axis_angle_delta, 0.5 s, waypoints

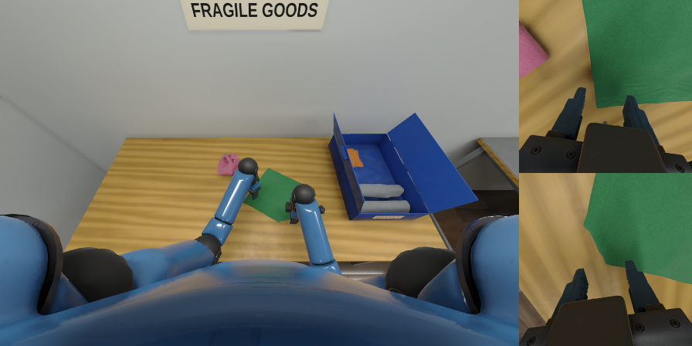R 354 -154 60, 0 0 -100, 100 -7 0, 53. L 470 44 57, 0 0 -100, -73 -68 0, 54. Base. Head 0 58. Camera 99 0 830, 53 0 -85, 0 -100 0

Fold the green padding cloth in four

right position: 4.0 -0.5 0.0; rotation: 0.00 0.00 -1.00 12.4
left position: 2.1 -3.0 0.3; rotation: 0.00 0.01 -1.00 32.9
base: 0.0 0.0 0.0
